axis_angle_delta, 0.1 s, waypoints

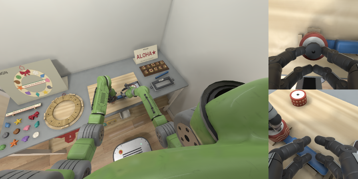R 545 -80 62, 55 47 -69, 66 -76 1, 5, tips 18 -11 146, 18 10 147, -18 11 147, -18 -11 147. L 513 33 64, 0 0 -100, 10 -99 0, 24, tips 19 20 147, 18 -20 147, -18 -7 142, -18 6 143. Base. Camera 97 -23 832, 50 -17 -85, -33 -94 0

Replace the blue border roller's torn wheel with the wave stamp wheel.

right position: -0.2 0.0 -0.4; rotation: 0.98 0.16 0.09 0.5; gripper: 0.6; thumb: 0.0 0.0 0.0; index: 0.0 0.0 0.0; middle: 0.0 0.2 0.2; ring: 0.0 -0.4 0.2
left position: 0.5 1.3 0.0; rotation: 0.00 0.00 -1.00 47.4; gripper: 0.9; thumb: 0.0 -1.2 -0.4; index: 0.0 1.6 -0.5; middle: 0.0 0.3 -0.2; ring: 0.0 -0.3 -0.1
base: 0.0 0.0 0.0
